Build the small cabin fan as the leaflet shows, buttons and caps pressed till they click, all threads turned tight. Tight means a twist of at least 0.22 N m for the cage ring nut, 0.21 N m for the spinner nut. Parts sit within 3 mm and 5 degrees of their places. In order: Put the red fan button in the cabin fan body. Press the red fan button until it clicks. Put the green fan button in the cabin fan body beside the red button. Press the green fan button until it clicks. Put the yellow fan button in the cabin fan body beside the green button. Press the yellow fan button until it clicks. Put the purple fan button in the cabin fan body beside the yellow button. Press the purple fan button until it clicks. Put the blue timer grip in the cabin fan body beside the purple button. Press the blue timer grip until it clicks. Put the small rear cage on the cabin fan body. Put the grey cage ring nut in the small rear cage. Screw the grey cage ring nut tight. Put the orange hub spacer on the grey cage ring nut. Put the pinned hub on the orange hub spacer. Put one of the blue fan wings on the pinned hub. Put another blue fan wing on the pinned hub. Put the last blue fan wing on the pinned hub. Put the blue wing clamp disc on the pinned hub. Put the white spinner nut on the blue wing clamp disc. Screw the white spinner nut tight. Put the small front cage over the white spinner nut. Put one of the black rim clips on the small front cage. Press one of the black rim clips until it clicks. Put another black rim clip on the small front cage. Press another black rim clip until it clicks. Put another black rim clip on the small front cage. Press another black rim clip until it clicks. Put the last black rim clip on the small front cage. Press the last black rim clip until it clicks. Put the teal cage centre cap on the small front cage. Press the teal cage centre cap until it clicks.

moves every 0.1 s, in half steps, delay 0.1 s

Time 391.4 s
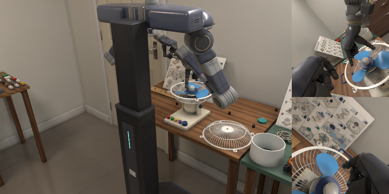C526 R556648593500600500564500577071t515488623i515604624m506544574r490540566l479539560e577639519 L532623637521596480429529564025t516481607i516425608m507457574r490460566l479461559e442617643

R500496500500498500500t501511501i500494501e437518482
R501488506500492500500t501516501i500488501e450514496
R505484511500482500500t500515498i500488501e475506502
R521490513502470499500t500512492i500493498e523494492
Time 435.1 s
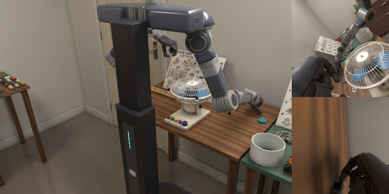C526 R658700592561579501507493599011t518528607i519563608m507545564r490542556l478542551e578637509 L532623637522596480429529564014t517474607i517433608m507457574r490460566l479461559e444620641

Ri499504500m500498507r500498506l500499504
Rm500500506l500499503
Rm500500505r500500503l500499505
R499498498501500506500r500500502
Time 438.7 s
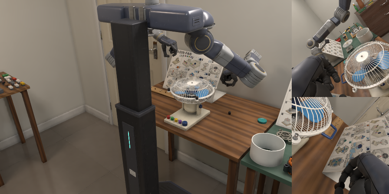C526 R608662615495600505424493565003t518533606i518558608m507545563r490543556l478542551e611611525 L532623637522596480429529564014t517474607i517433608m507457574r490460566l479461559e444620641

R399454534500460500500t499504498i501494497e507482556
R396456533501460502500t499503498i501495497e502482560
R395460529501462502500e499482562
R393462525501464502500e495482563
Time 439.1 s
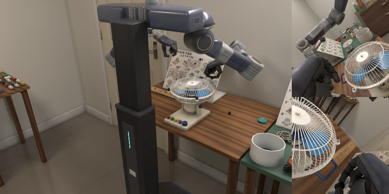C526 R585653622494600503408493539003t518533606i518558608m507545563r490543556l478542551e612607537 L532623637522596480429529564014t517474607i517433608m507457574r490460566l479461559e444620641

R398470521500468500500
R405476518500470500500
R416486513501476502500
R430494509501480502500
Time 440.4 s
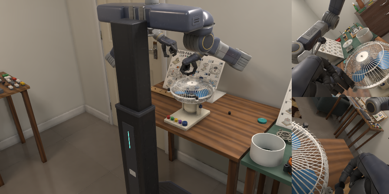C526 R555650627493600500401493508003t518533606i518558608m507545563r490543556l478542551e606605555 L532623637522596480429530564014t517474607i517433608m507457574r490460566l479461559e444620641

R503500497
hold
hold
hold
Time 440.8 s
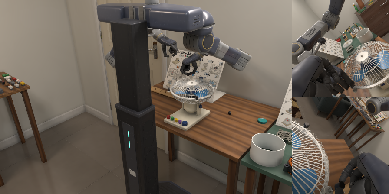C526 R555650627493600500401493508003t518533606i518558608m507545563r490543556l478542551e606605555 L532623637522596480429530564014t517474607i517433608m507457574r490460566l479461559e444620641

R501510493
R501522488
R499520492
R497514499
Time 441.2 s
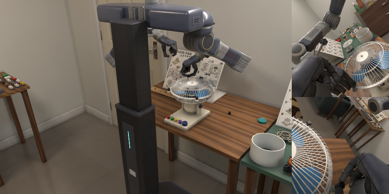C526 R555653626493600500401493508003t518533606i518558608m507545563r490543556l478542551e605607554 L532623637522596480429530564014t517474607i517433608m507457574r490460566l479461559e444620641

R495510502
R495508502
R497508499
R500508496
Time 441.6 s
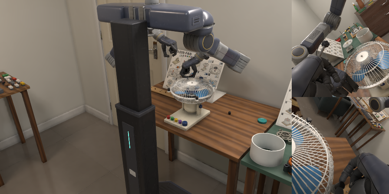C526 R555655627493600500401493508003t518533606i518558608m507545563r490543556l478542551e604607555 L532623637522596480429530564014t517474607i517433608m507457574r490460566l479461559e444620641

R500506496
hold
hold
hold
Rt500501499i501497498
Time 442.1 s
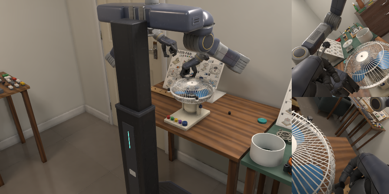C526 R555656627493600500401493508003t517533606i518558608m507545563r490543556l478542551e604608554 L532623637522596480429530564014t517474607i517433608m507457574r490460566l479461559e444620641

Rt500501500i500499500
Rt500498500i500501500
Rt500496501i499503500
Rt500496501i500504500
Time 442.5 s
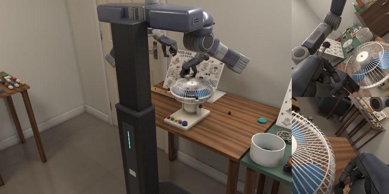C526 R555656627493600500401493508006t517531607i518560608m507545563r490543556l478542551e604608554 L532623637522596480429530564014t517474607i517433608m507457574r490460566l479461559e444620641

Rt500494501i499507500m500499503r500499502l500499501
Rt500497499m500499506r500497503l500500503
Rr500499505l500499503
Ri500501499m499500506r500499503l501498506
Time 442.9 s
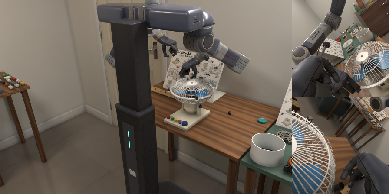C526 R555656627493600500401493508014t517527607i517567608m507544568r490541559l478541554e604608554 L532623637522596480429530564014t517474607i517433608m507457574r490460566l479461559e444620641

Rm499500505r500500502
R499494498m500500504r500499505l500500503
R499488498m500500503l500500502
R497484497r500500504
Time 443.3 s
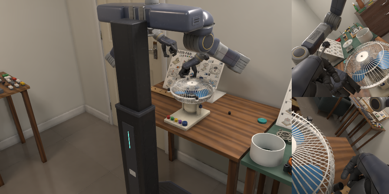C526 R555655627493600500401493508014t517527606i517567607m506544574r490540565l478539559e604608555 L532623637522596480429530564014t517474607i517433608m507457574r490460566l479461559e444620641

R492484497
R486488498r500500501
R475494498
R475504498
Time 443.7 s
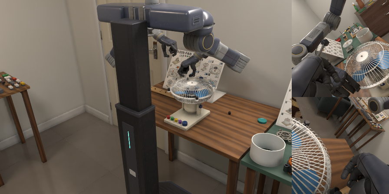C526 R551653627493600500401493507014t517527606i517567607m506544574r490540566l478539559e604607555 L532623637522596480429530564014t517474607i517433608m507457574r490460566l479461559e444620641

R488512497
R499514498
R505512498
R505514496
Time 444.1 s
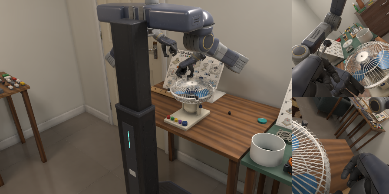C526 R550655627493600500401493508012t517528604i517567607m506544574r490540566l478539559e603608556 L531623637522596480429530564014t517474607i517433608m507457574r490460566l479461559e444619641

R505516496t500498502
R504516498
R503514497500500500500e502500499
R501514497t500496504
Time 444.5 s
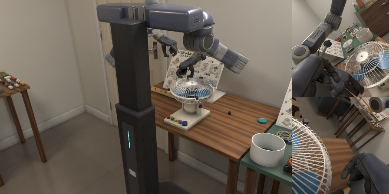C526 R551655627493600501401493508011t517529603i517567607m506544574r490540566l478539559e603608555 L531623637522596480429530564014t517474607i517433608m507457574r490460566l479461559e444620641

Rt500495505
hold
R501516497t500494506
R503520497t500494506
R505522496t500493506
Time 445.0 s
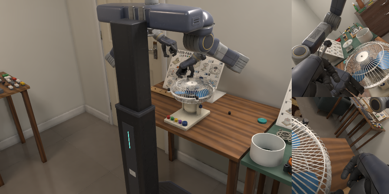C526 R551655627493600501401493508011t517529603i517567607m506544574r490540566l478539559e604608556 L531623637522596480429530564014t517474607i517433608m507457574r490460566l479461559e444620641

Rt500493507
Rt500492507
Rt500491507
Rt500490507
R503510497t500489507
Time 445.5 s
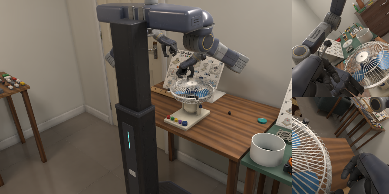C526 R551655627494600501401494508010t517530604i517567607m506544574r490540566l478539559e604608555 L531623637522596480429530564014t517474607i517433608m507457574r490460566l479461559e444620641

R503490497
R522474495499504503500t500489506
R553466487499514503500
R579470476501520502500t500504498e532492449
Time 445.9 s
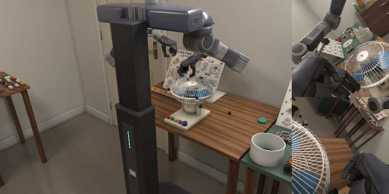C526 R556651626493600501401493512021t517519611i517567607m506544574r490540566l478539559e606607553 L532623638522596480429530564014t517474607i517433608m507457574r490460566l479461559e444620641

R597484462501524502500t500507496e533496431
R605498450500526500500t500507496e525506417
R601508442500528500500e516512412
R597520438500530500500e506518410
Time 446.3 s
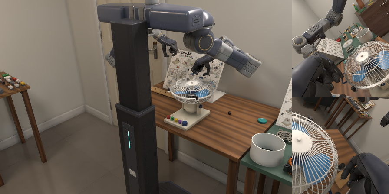C526 R578649617493600503405492532014t517526607i517567607m506544574r490540566l478539559e612608535 L532623637522596480429530564014t517474607i517433608m507457574r490460566l479461559e444620641

R591532434500530500500e496522412
R584542432499528498500e487524416
R578554433499530498500e478526425
R571566438500532500500e470530432
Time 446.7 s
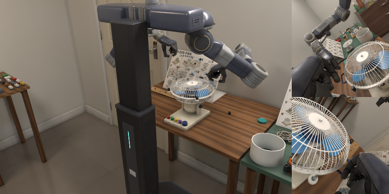C526 R598659603494600505415492553014t517526607i517567607m506544574r490540566l478539559e609613515 L532623637522596480429530564014t517474607i517433608m507457574r490460566l479461559e444620641

R563576444500532500500e465532445
R552582453499530498500e463532460
R539584463499528498500e464530472
R524578476500524500500
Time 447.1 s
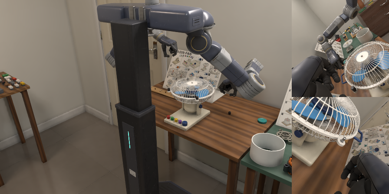C526 R611679592495600506432492573014t517526607i517567607m506544574r490540566l478539559e601621505 L532623637522596480429529564014t517474607i517433608m507457574r490460566l479461559e444620641

R513566485500522500500
R507554490499518498500
R504542494499512498500
R501526497499508498500
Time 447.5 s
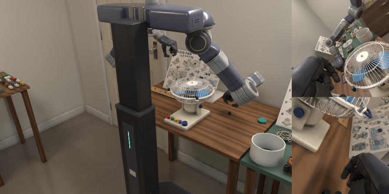C526 R612689591496600506440493580014t517526607i517567607m506544574r490540566l478539559e595626504 L532623637522596480429529564014t517474607i517433608m507457574r490460566l479461559e444620641

hold
hold
hold
hold
L508504494503492501500
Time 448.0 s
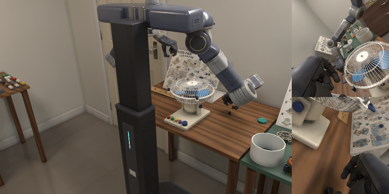C526 R612691591496600506441493581014t517526607i517567607m506544574r490540566l478539559e595626504 L532623637522596480429529564014t517474607i517433608m507457574r490460566l479461559e444620641

L519512489504480505500
R499500498 L530528483505470507500
L539542479507460510500
L550548474507454512500
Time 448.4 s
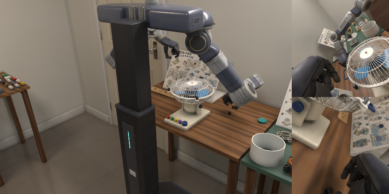C526 R612691591496600506441493581014t517526607i517567607m506544574r490540566l478539559e595626504 L538629635520597488415523548014t517474607i517433608m507457574r490460566l479461559e445624636

L555550471507450512500
L555546471505452511500e532522488
L552540475503458512500e540518496
L541536480502464510500e540518491
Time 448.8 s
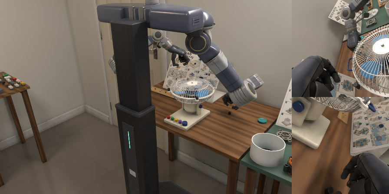C526 R612691591496600506441493581014t517526607i517567607m506544574r490540566l478539559e595626504 L549638630513599496403514520014t517474607i517433608m507457574r490460566l479461559e451629634

L530534484503470507500
L517530490502476505500
L507524495502482504500
hold
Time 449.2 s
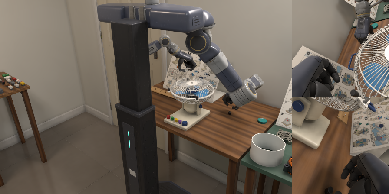C526 R613691591496600506441493581014t517526607i517567607m506544574r490540566l478539559e595626504 L555646627508600500400508498014t517474607i517433608m507457574r490460566l479461559e456633630

L498502501500498500500
L498500501
hold
L497502499
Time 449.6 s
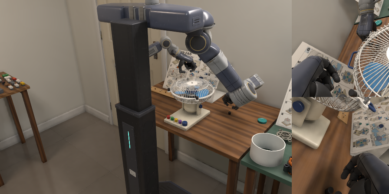C526 R612691591496600506441493581014t517526607i517567607m506544574r490540566l478539559e595626504 L555646628508600500400508497014t517474607i517433608m507457574r490460566l479461559e456633629

L498514496
L500528496501500502500
L500536496
L498536496
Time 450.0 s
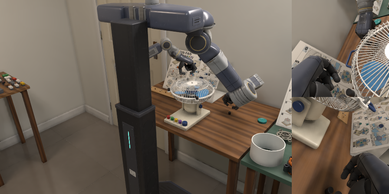C526 R612691591496600506441493581014t517526607i517567607m506544574r490540566l478539559e595626504 L555651627507600500400507497014t517474607i517433608m507457574r490460566l479461559e455634626

L497532499
L497524499t500497500i500504500
L497516499t500496500i500505500
L497508499i501505500
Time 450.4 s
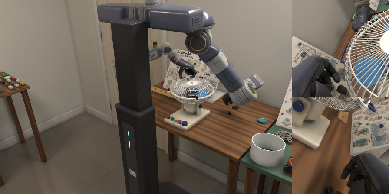C526 R612691591496600506441493581014t517526607i517567607m506544574r490540566l478539559e595626504 L555657627507600500400507497011t517472607i517435608m507457574r490460566l479461559e453634624

Lt500497500i501505500
Lt500497500i501505500
Li500505500
Lt500497499i500500499
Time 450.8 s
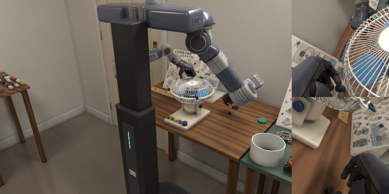C526 R613691591496600506441493581014t517526607i517567607m506544574r490540566l478539559e595626504 L555658627507600500400507497004t517468607i518441609m507457574r490460566l479461559e453634624

L497500499t500501499i500502499
Lt500498498i501505498m500500499r500500499l500500499
Lt501494497i502509496m500500497r500500497l500500497
Lt501491496i502510495l501500497
R497500499 Lm500500497r500500497
R497512499 Lt501491496i501510495m500500497r500500497l501499498
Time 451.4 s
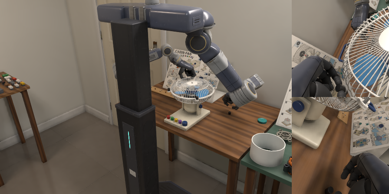C526 R613691591496600506441493581014t517526607i517567607m506544574r490540566l478539559e595626504 L555658627507600500400507497002t518467606i519442608m507456571r490460563l479461557e453634624

R498526501 Lm500500497l500500498
R498534501 Lm500500497r500500497l500500498
R498534501 Lm500500497l500500498
R497528499 Lm500500497r500499497l500499498
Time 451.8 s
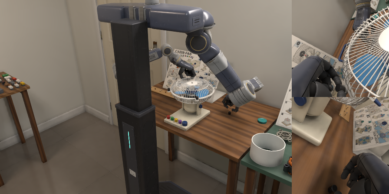C526 R613697591496600506441493581014t517526607i517567607m506544574r490540566l478539559e594627507 L555658627507600500400507497002t517467606i518442608m507456567r490460560l479460554e453634624

R497522499500500500500t500501500i500496500e504500509
R497514499t500502500i500495500 Lm500500497l500499498
R497508499t500503500 Li502511494m500499498r499499498
Rt500503500i500495500
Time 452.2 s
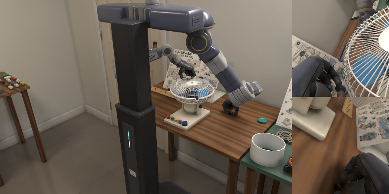C526 R612701591496600506441493581011t517528607i518564608m506544574r490540566l478539559e594628508 L555658627507600500400507497002t517467606i518442608m507456564r490459557l478459552e453634624

Rt500503500i500495500
Rt500503500i500495500 Lm500499499r500498499l500499499
Rt500503500i500495500
Ri500499500
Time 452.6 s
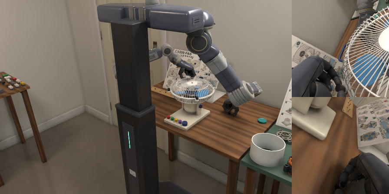C526 R612702591496600506441493581005t517531607i518559608m506544574r490540566l478539559e594628508 L555658627507600500400507497003t517467606i518442608m507455563r490457556l478458551e453634624

Rt501502498i501497498m500500499r500500499
Rt501505496i501494496m500500497r500500497l501500498
Rt501508496i502491495
Rm500500497r500500497l501501497
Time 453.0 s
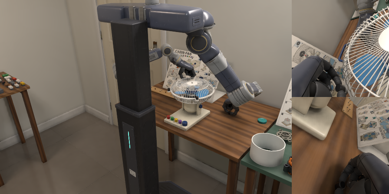C526 R612702591496600506441493581003t518533606i518558607m506544572r490540564l479539558e594628508 L555658627507600500400507497003t517467606i518442608m507455562r490457555l478458550e453634624

Rt501508496i502490495m500500497r500500497
R498498501m500500497r500500497l501500498
Rt501508496i501490495m500500497r500500497l500500498
hold
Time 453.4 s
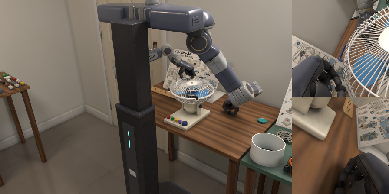C526 R612702591496600506441493581002t518533606i519558608m506544569r490540561l479540555e594628508 L555658627507600500400507497003t517467606i518442608m507455562r490457555l478458550e453634624

Rm500500497r500501497l500500498
hold
Rm500500497r500501498l500501498
R496488500500502500500
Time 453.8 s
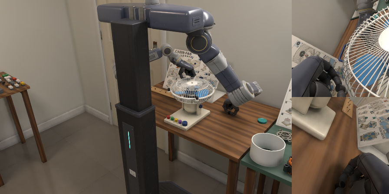C526 R612702591496600506441493581002t518533606i518558608m506544565r490541558l479540553e594628508 L555658627507600500400507497003t517467606i518442608m507455562r490457555l478458550e453634624

R496468500500506500500m500501498r499501498
R493444503500512500500
R485424506500518500500r499501499l500501499e494494466
R475408509500522500500e491494460
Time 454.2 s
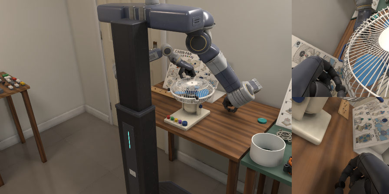C526 R611693592496600506447493584003t518533606i518558608m506545563r490542556l478541552e592627503 L555658627507600500400507497003t517467606i518442608m507455562r490457555l478458550e453634624

R468396507500528500500e487496460
R461392506500530500500e485498465
R454394505501530502500e485498472
R451400502501528502500e487498481
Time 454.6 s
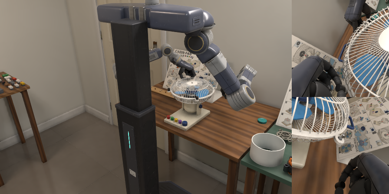C526 R604670593498600507466493594003t518533606i518558608m506545563r490542556l478542551e589627494 L555658627507600500400507497003t517467606i518442608m507455562r490457555l478458550e453635624

R450412500500524500500
R452426499500522500500
R455440502499518503500
R462464504499514503500
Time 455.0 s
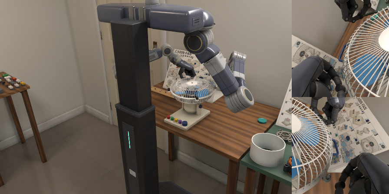C526 R594652594499600508483492598003t518533606i518558608m506545563r490542556l478542551e587627493 L555658627507600500400507497003t517467606i518442608m507455562r490457555l478458550e453635624

R474492505500512500500
R484504503500508500500
R492504501
hold
